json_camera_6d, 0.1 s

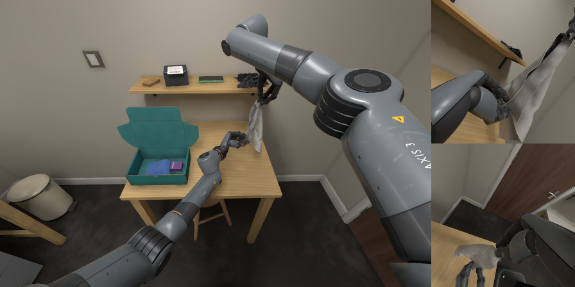R 177 -170 612, -17 70 69, 95 29 -6, 0, tips 15 40 124, 24 51 125, 6 52 125, -13 48 121. L 138 -16 752, 95 1 30, 18 80 -58, 9, tips 17 -33 124, 25 -59 125, 6 -58 125, -14 -59 121. Base. Head 0 42. Camera 1450, 0 -74 -67
{"right": {"position": [0.177, -0.170, 0.612], "rotation": [0.246, -0.650, 0.719, 0.954, 0.294, -0.061], "gripper": 0.000, "thumb": [0.015, 0.040, 0.124], "index": [0.024, 0.051, 0.125], "middle": [0.006, 0.052, 0.125], "ring": [-0.013, 0.048, 0.121]}, "left": {"position": [0.138, -0.016, 0.752], "rotation": [0.246, -0.605, -0.757, 0.180, 0.796, -0.578], "gripper": 0.009, "thumb": [0.017, -0.033, 0.124], "index": [0.025, -0.059, 0.125], "middle": [0.006, -0.058, 0.125], "ring": [-0.014, -0.059, 0.121]}, "base": [0.000, 0.000, 0.000], "head": [0.000, 0.734]}

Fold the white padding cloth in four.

{"right": {"position": [0.177, -0.170, 0.611], "rotation": [0.247, -0.650, 0.719, 0.954, 0.294, -0.062], "gripper": 0.000, "thumb": [0.021, 0.070, 0.110], "index": [0.022, 0.031, 0.116], "middle": [0.006, 0.042, 0.120], "ring": [-0.013, 0.049, 0.121]}, "left": {"position": [0.138, -0.016, 0.752], "rotation": [0.246, -0.605, -0.757, 0.180, 0.796, -0.578], "gripper": 0.000, "thumb": [0.017, -0.037, 0.124], "index": [0.024, -0.053, 0.125], "middle": [0.006, -0.052, 0.125], "ring": [-0.013, -0.053, 0.121]}, "base": [0.000, 0.000, 0.000], "head": [-0.002, 0.733]}
